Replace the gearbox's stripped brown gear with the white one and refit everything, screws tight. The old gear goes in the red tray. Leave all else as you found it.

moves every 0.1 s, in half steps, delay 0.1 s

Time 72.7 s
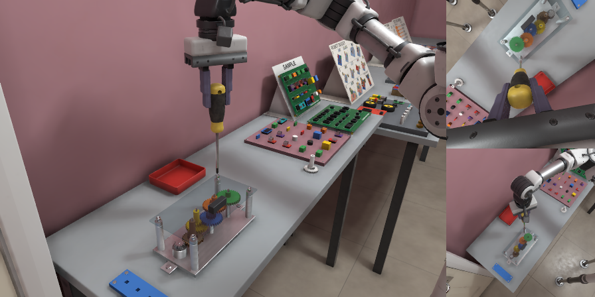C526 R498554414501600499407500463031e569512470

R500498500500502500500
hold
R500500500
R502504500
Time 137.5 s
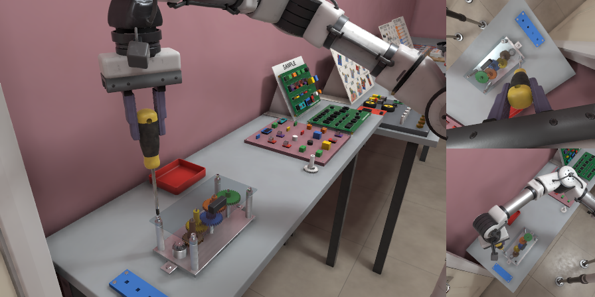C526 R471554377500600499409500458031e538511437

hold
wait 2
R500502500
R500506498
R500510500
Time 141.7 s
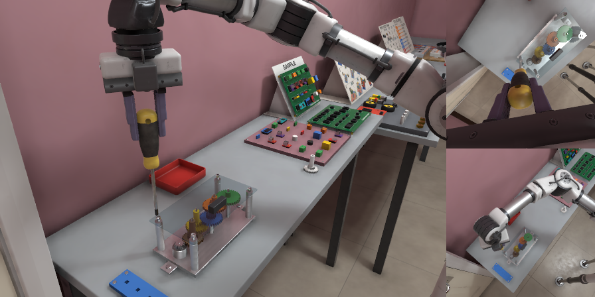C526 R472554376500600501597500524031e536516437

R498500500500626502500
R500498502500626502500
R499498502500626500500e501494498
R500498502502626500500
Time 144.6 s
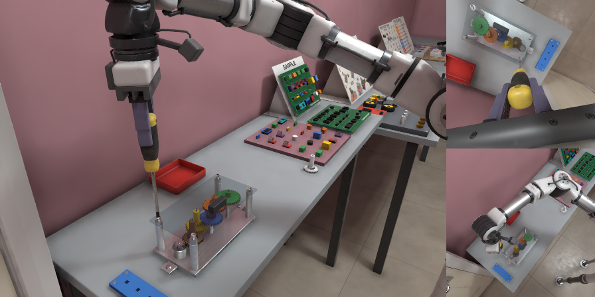C526 R471556376502600500514500401031e535518437

R500504498498370500500
R500504498498372500500
R500504498498372500500e503498505
R500504498498370500500
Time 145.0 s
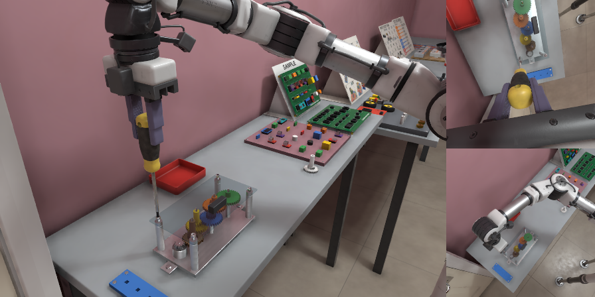C526 R472556376502600502585500448031e533522437

R500504498496370501500
R500504498496372501500e500508506
R500504500496372501500e506494509
R502504500496372501500
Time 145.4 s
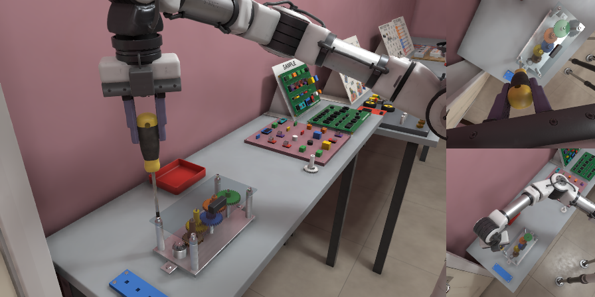C526 R472556376500600502595499533031e533522437

R500504500496372501500
R500504500498370499500e500510506
R500504500498370499500e506496509
R500504500498372499500
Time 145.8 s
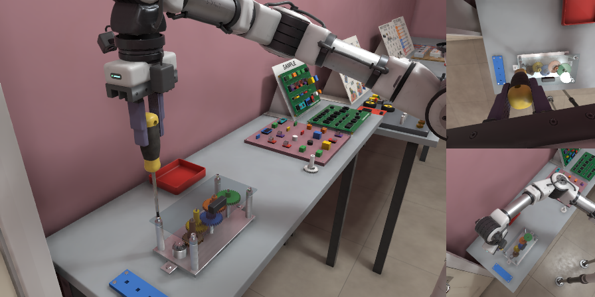C526 R472556376499600501535499594031e533523438

R500504500498372499500
R500502500498380499500
R500496500498426499500
R500490498498484499500
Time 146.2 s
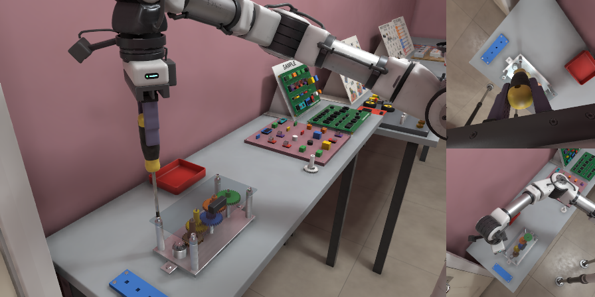C526 R472556377498600500454499589031e534524439

R500488498498550500500
R501490498500596500500
R500496500502620500500
R500498498500624500500
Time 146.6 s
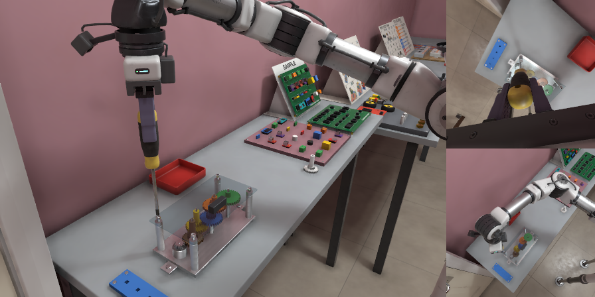C526 R472554376499600500492500600031e534522439

R498500499500626502500
R500500498502626501500
R500500498502626500500
R498498499500626500500e502486493
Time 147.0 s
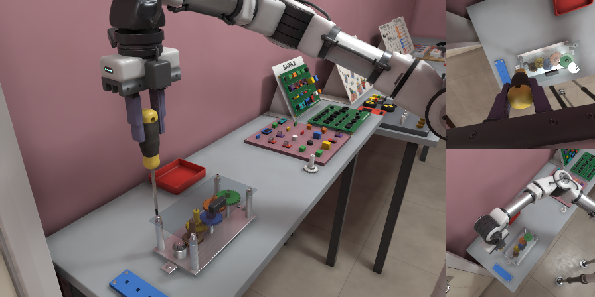C526 R472554376499600501571500571031e535518438

R498500500500626502500
R498500500500626502500
R498500500502626501500
R498498500502626500500
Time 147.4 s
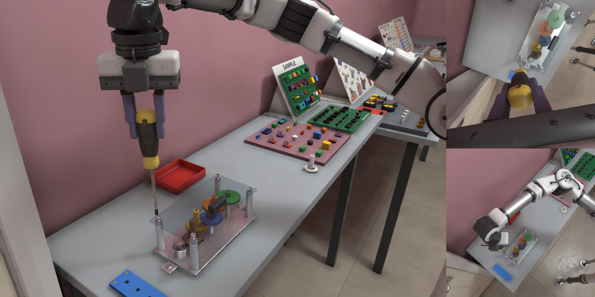C526 R472554376500600501600500492031e536515437

R498498500500626500500
R499498502500626502500e502496500
R500500502502626501500
R500502502502626500500e500500502
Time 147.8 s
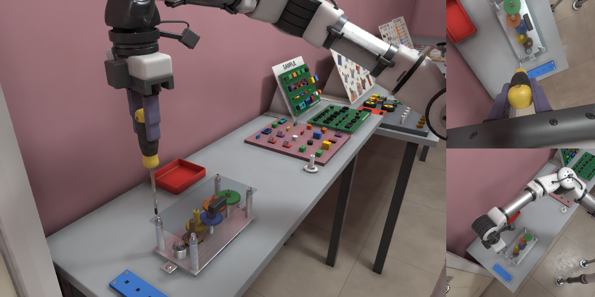C526 R471554376501600501558500419031e537511436

R500500502502626500500e501502504
R500500502500626502500
R500500502500626502500e503496503
R500498502502626500500e500508506
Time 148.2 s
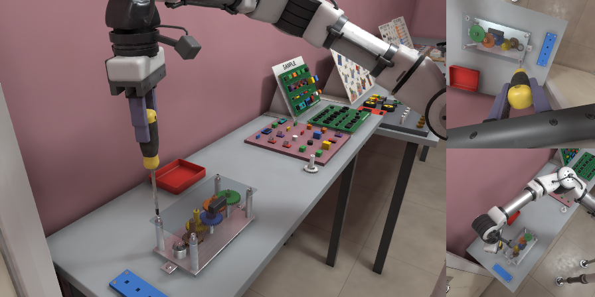C526 R471554376501600500486500401031e538511436

R502498501502626500500e500508506
R502500501500618500500e501502506
R502500501500578500500
R500500500500534500500
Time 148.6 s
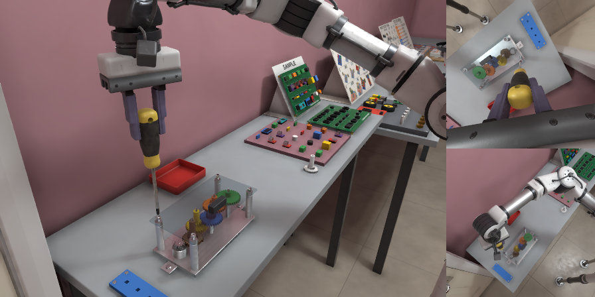C526 R472554377501600499412500453031e538511437

hold
hold
hold
R500502500
R500506500
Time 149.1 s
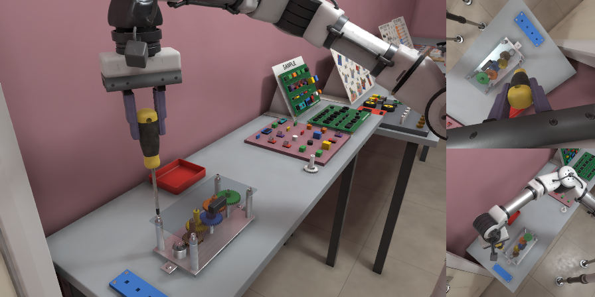C526 R472554377501600499409500459031e538511437

R500510500
R500512500500492500500
R500508500500452500500
R500504500500406498500
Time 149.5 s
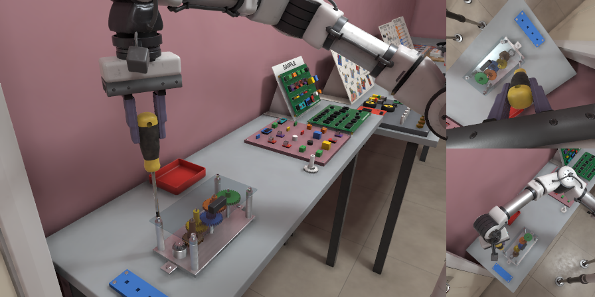C526 R472556377500600499411500455031e538512438

R498504499500378498500
R498504499498372499500
R500504500498372499500
R500504498498372500500
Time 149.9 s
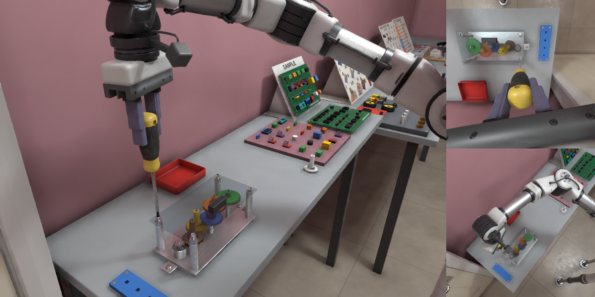C526 R471556376502600500471500404031e536516437

R500504498498372500500
R500504498500372500500e489528499
R500504498498372500500
R500504498498370500500
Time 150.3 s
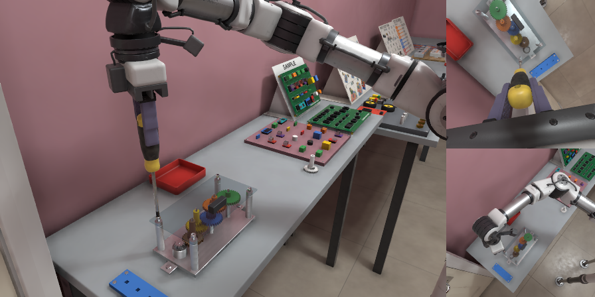C526 R472556376501600501555500416031e534520437

R500504498498370499500e502496501
R500504498498370499500
R500504498498372500500
R500504500498372500500e500510508
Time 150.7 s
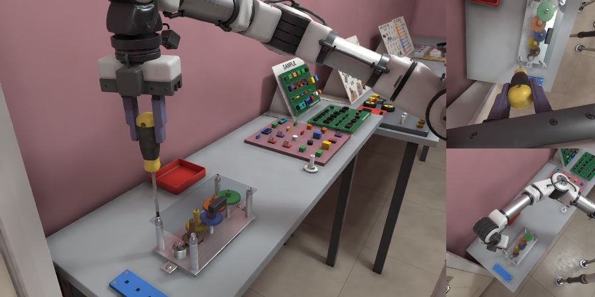C526 R472556376501600502599500490031e533521437

R500504500496372499500e507496511
R500504500496372499500
R500504500498372500500
R500504498498370500500e501504506
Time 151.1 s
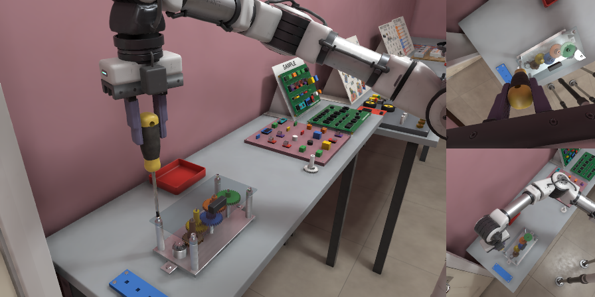C526 R472556376499600502572499570031e534521438

R500504500498370499500e506496507
R500504500496372499500
R500504500498372499500
R500502500498380499500
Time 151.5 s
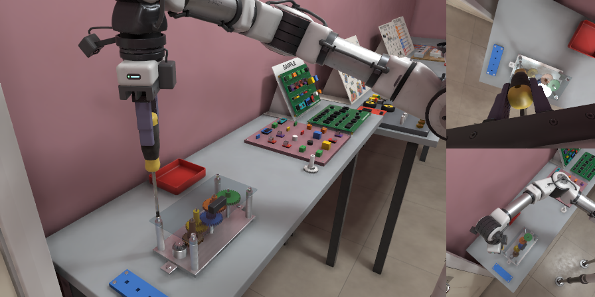C526 R472556376498600501503499600031e534522439

R500496500498426499500
R500490498498484499500
R501488498498550500500
R501490498500596500500
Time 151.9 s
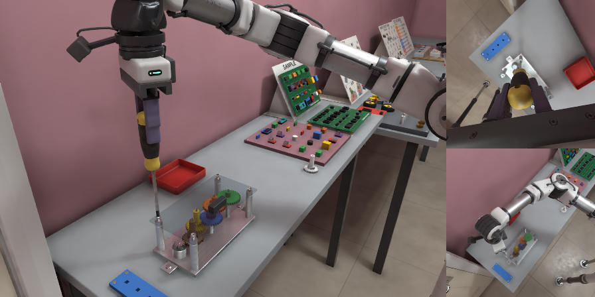C526 R472555376499600500453500588031e533524439

R500496500502620500500
R498498499500624500500
R498500499500626502500
R500500498500626502500
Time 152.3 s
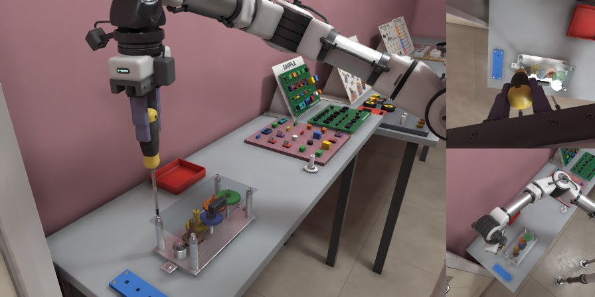C526 R472554376499600500534500594031e534520438

R500500498502626500500
R498500499502626500500e502488493
R498500500502626500500
R498500500500626502500
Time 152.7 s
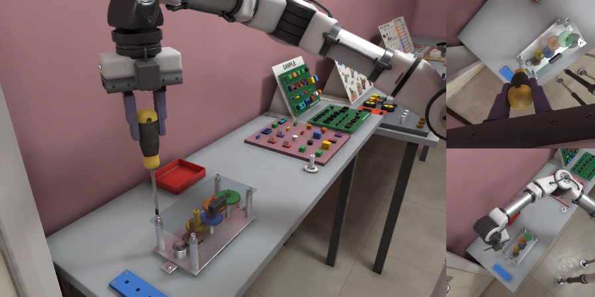C526 R472554376500600501594500534031e535516437

R498498500500626502500
R498498500502626501500
R498498500502626500500
R498500500500626502500e502494500
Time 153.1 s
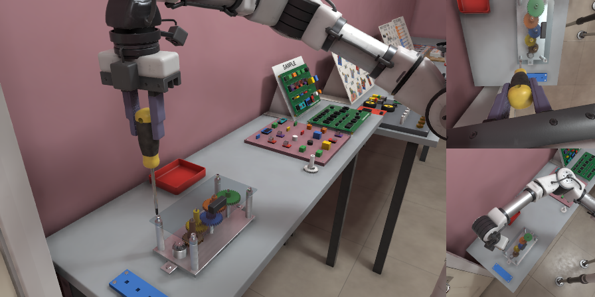C526 R471554376501600502587500450031e537512436

R500500502500626502500
R501500504500626500500e501500504
R500498502502626500500e498504500
R500500502502626500500
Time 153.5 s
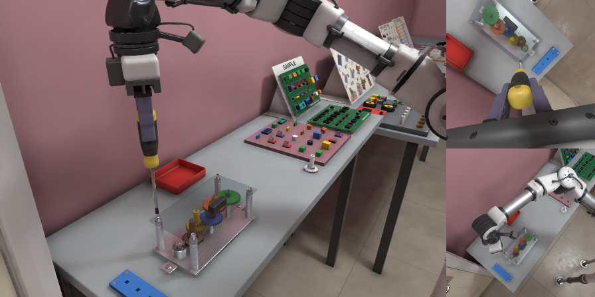C526 R471554376501600500518500402031e538511436

R500500502502626500500e505496503
R502498501502626501500e500508508
R502500500502626501500
R502500501500618500500e501502506
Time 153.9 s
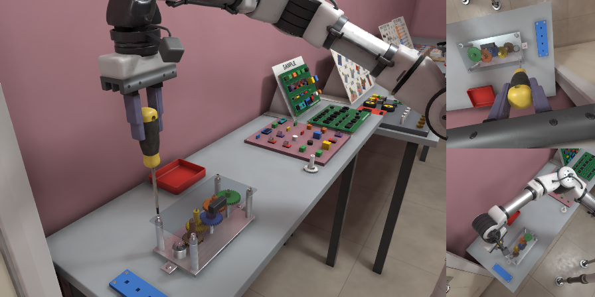C526 R472554376501600499437500422031e538511437

R500500502500578500500
R500500500500534500500
hold
hold
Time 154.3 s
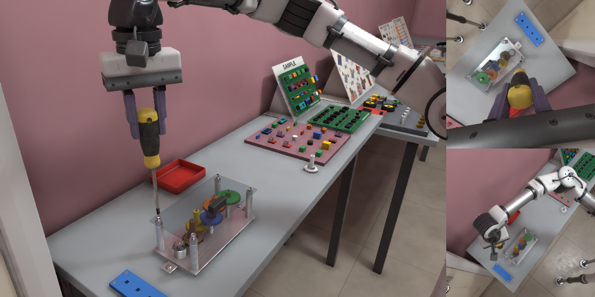C526 R472554377501600499409500459031e538511437

hold
R500502500
R500506500
R500510500
R500512500500492500500
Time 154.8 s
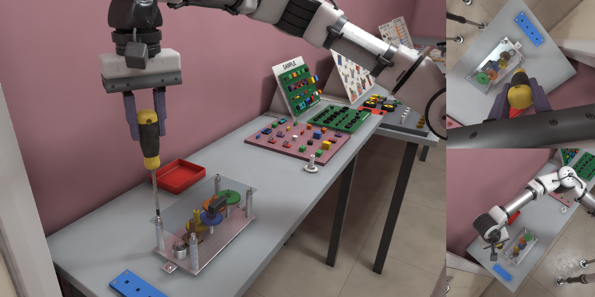C526 R472555377501600499409500459031e538511437

R500508500500452500500
R500504500498406499500
R498504500498378499500
R498504499498372499500
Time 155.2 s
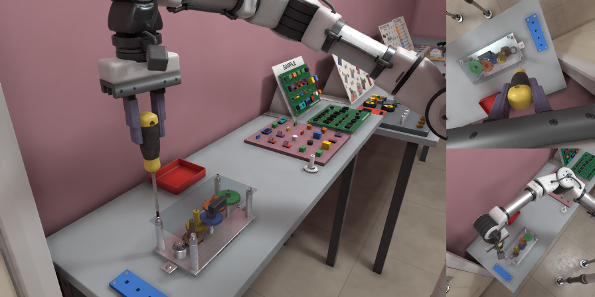C526 R471556377501600499433500426031e537514438

R500504498500372500500
R500504498500372500500
R500504498498372499500
R498504499498370499500
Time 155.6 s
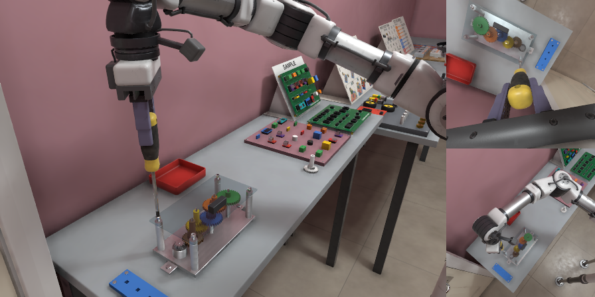C526 R471556376502600500514500401031e535518437

R500504498498370500500e490528501
R500504498498372500500
R500504498498372500500e500500502
R500504500498372500500
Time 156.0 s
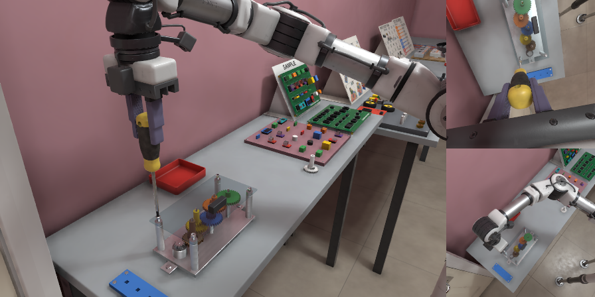C526 R472555376501600502585500448031e533523437

R502504500498370500500
R500504500498372499500e500512506
R500504500498372499500e506494507
R502504500498372499500
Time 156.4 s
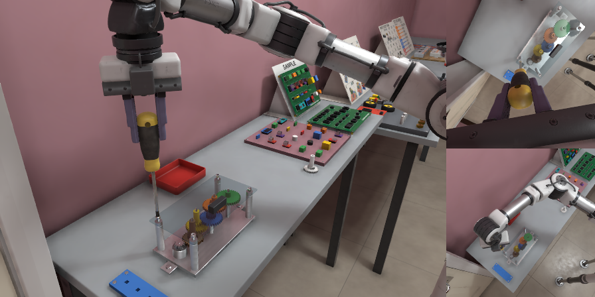C526 R472555376500600502595499532031e533523437

R502504500498370500500
R500504500498370499500e504502507
R500504500498372499500
R500504500498372499500e504502507
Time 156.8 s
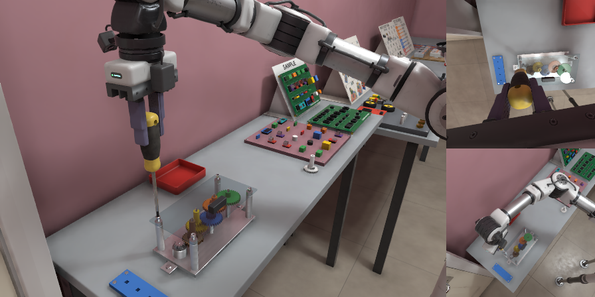C526 R472555376499600501535499594031e534522439

R500504500498372499500
R500504502498380499500
R500504500498420499500
R500504500498464499500
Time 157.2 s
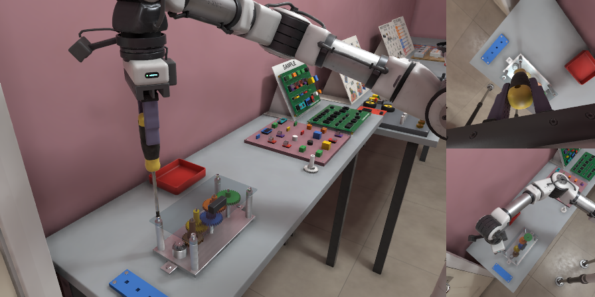C526 R472555377498600500454499589031e534523439

hold
hold
R501496498500508500500
R501488498500522500500
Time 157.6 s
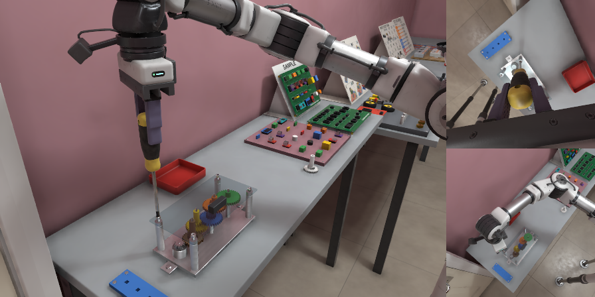C526 R472555377498600499448500585031e534524440

R501480498500560500500
R504478501500596500500
R512478505500618500500
R519480510500622500500
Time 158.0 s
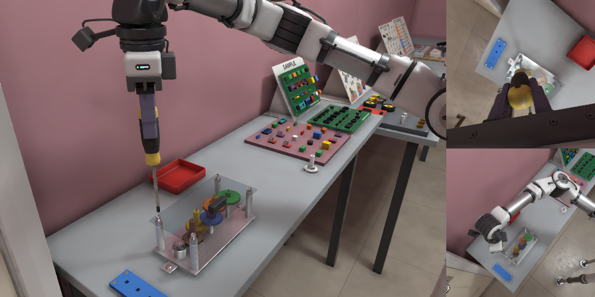C526 R473552377499600500493500600031e534521439

R526488514500622500500
R531496517500622500500
R536498522500622500500
R539498523500622500500
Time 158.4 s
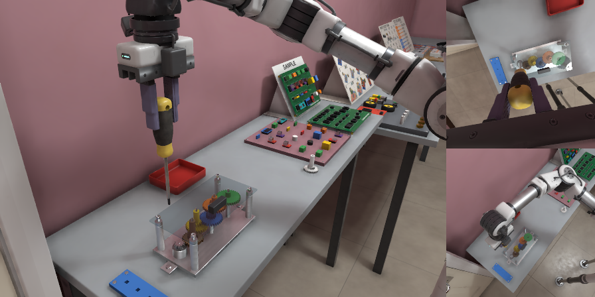C526 R478550379499600501570500572031e539515442

R541498525502622500500
R541500525502622500500e531486531
R544498526502622500500e534492535
R546500527500624500500e531506540
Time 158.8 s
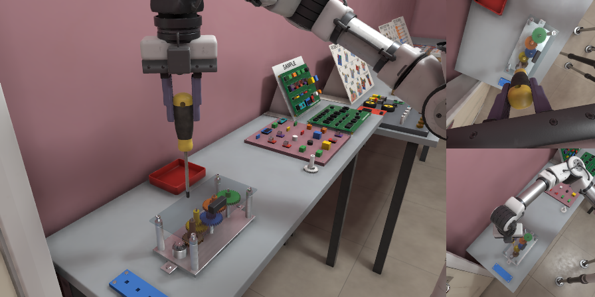C526 R486550384500600502600500496031e546510448

R547498529500624500500e538494536
R547498529500622500500e535502539
R546498527502622500500e536500536
R546500527502622500500e536502534
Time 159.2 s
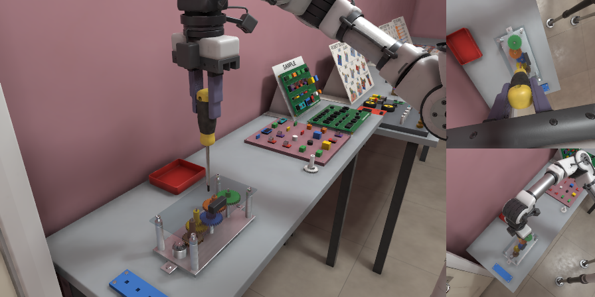C526 R495550389501600501571500430031e553509456

R546500527502622500500e537504534
R547498529500622500500e544500534
R546498527500624500500e541504533
R544498526500624500500e542498528
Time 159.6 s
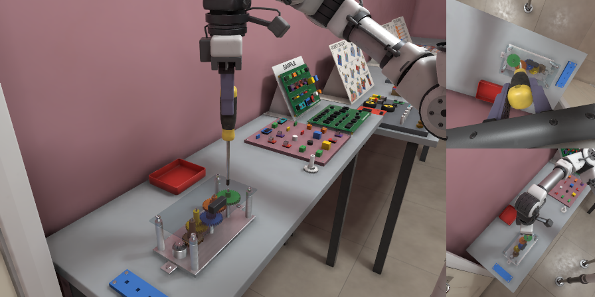C526 R505550396501600499485500401031e561510463

R541500523501622498500e539500525
R538504521501622498500e539500523
R531510517502622500500e534502520
R524516513500622500500e525506518
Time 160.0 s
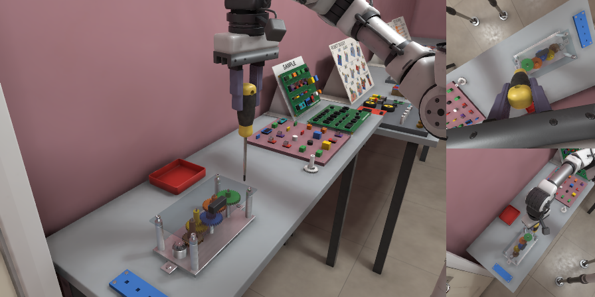C526 R513551400501600499416500446031e569510469

R516520506500622500500e527490508
R509520504500616500500e523482502
R504514501502576500500e514486498
R502506500500532500500
